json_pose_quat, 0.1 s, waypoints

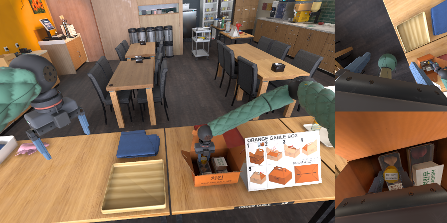R 611 -491 88, -1 0 -100, -78 -63 0, 40. L 800 77 596, 0 0 -100, 0 -100 0, 110. Base. Camera 327 205 930, 51 -66 -55, -81 -58 -6
{"right": {"position": [0.611, -0.491, 0.088], "rotation": [0.001, 0.902, -0.433, -0.003], "gripper": 0.040}, "left": {"position": [0.800, 0.077, 0.596], "rotation": [0.002, -1.000, 0.000, 0.001], "gripper": 0.110}, "base": [0.000, 0.000, 0.000]}

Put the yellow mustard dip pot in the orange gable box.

{"right": {"position": [0.611, -0.491, 0.070], "rotation": [0.001, 0.898, -0.439, 0.000], "gripper": 0.039}, "left": {"position": [0.799, 0.077, 0.596], "rotation": [0.001, -1.000, -0.001, 0.000]}}
